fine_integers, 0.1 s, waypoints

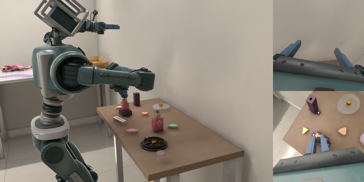R 377 71 118, 40 36 -85, 68 -74 1, 15. L 401 203 501, 91 -40 -7, -40 -91 11, 110. Base. Camera -140 -1397 595, 36 89 -28, 92 -39 -4
37737,7075,11764,-26495,-10335,-7673,1452,40109,20335,50098,20433,-3157,18632,11000,0,0,0

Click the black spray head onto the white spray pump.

37737,7075,12164,-26663,-10388,-7376,0,40254,20379,50114,20441,-3150,18620,11000,-31,-24,1
